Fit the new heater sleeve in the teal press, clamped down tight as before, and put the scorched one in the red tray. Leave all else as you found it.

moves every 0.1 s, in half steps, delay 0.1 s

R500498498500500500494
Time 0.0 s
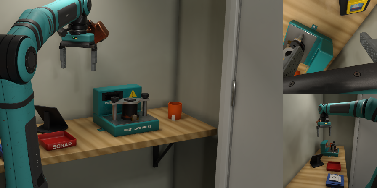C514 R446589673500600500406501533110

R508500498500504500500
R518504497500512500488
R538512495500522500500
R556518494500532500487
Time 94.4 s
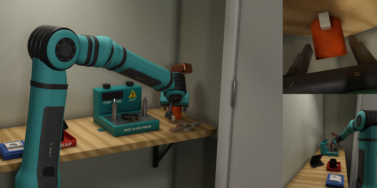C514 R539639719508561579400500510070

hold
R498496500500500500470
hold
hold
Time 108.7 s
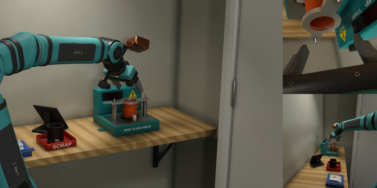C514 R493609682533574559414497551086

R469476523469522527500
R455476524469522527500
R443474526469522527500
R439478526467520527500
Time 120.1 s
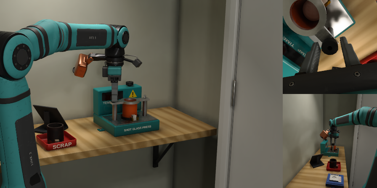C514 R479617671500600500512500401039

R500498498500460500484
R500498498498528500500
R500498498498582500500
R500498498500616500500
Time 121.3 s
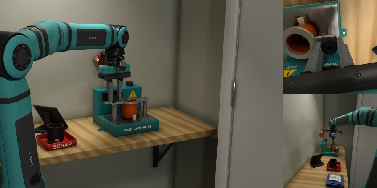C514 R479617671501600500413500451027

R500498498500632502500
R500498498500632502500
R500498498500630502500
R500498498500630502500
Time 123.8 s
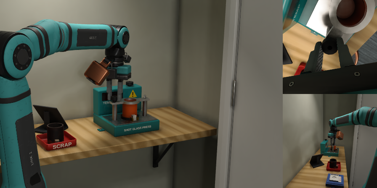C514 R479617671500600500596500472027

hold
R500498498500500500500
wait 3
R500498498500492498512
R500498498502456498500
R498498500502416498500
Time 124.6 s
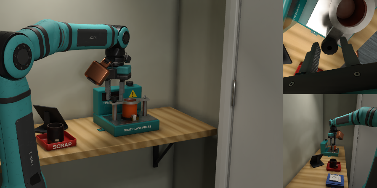C514 R479617671500600500597500475039

R498498500502386500500
R498498500500374500500
R500498498500370498500
R500498498500370498500
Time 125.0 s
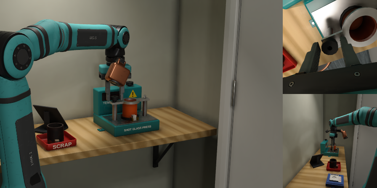C514 R479617671499600500592500539039

R500498498500370498500
R498498498500370500500
R498498498502368500500
R498498498502368500500
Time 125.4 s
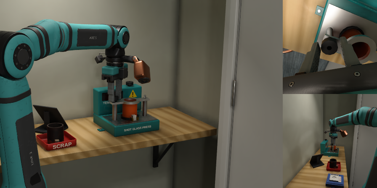C514 R479617671500600499538501592039

R500498498502368498500
R500498498502370498500
R500498498502370498500
R498496498502370500500
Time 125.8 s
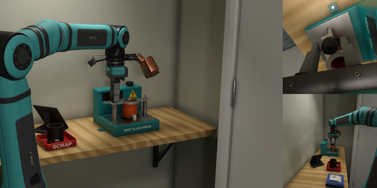C514 R479617671500600500462500592039

R498498498500368500500
R498498498500368500500
R500498498500368500500
R500498498502370500500
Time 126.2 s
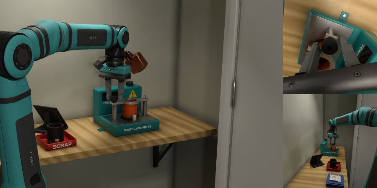C514 R479617671500600499408500538039

R500498498502370500500
R498498498502370500500
R498498498500370500500
R500498498500368500500
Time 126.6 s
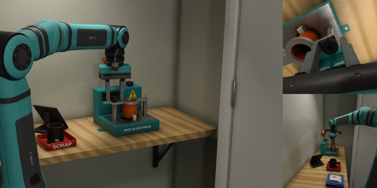C514 R479617671500600500407500462039

R500498498500368500500
R500498498500368500500
R498498498500370500500
R500498500500370500500
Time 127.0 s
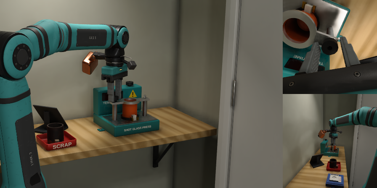C514 R479617671500600500462500408039

R500498500500370500500
R500498500500374500494
R498498498500406500500
R498498498500452500484
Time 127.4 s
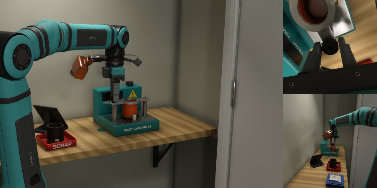C514 R479617671500600500536500407033

R498498498500520500500
R500498498498578500500
R500498498500616500500
R500498498500628500500
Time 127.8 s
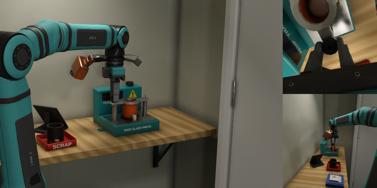C514 R479617671500600500523500403027

R500498498500632502500
R500498498500632502500
R500498498500632502500
R500498498500630500500
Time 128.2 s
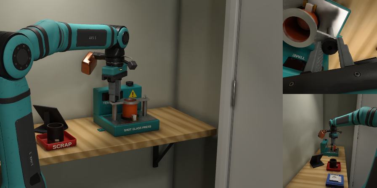C514 R479617671500600500448500415027

R500498498500630502500
R500498498500632502500
R500498498500632502500
R500498498500632502500
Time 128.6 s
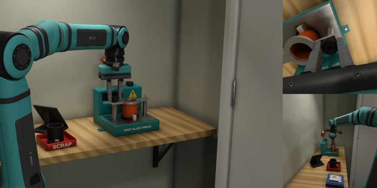C514 R479617671500600500403500477027

R500498498500630502500
R500498498500630502500
R500498498500630500500
R500498498500632500500
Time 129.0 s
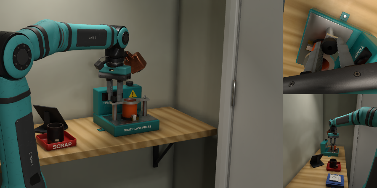C514 R479617671500600500414500552027

R500498498500632500500
R500498498500632500500
R500498498500632500500
R500498498500632500500
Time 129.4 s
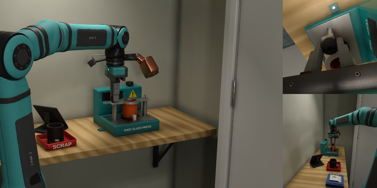C514 R479618671500600500476500597027

R500498498500630500500
R500498498500630500500
R500498498500630500500
R500498498500632500500
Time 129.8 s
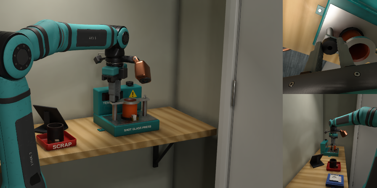C514 R479618671500600500552500586027

R500498498500632502500
R500498498500632502500
R500498498500632502500
R500498498500626502500
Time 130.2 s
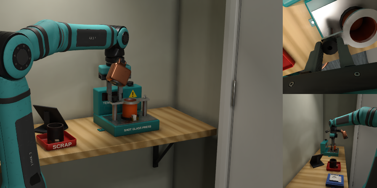C514 R479618671501600500597499524027

R500498498500592502500
hold
hold
hold
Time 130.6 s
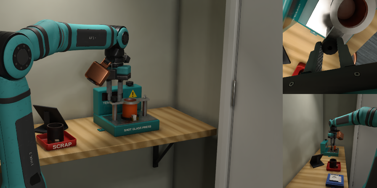C514 R479618671501600500597499475027

hold
R500498498500458502512
R500498498500414500500
R500498498502380500500
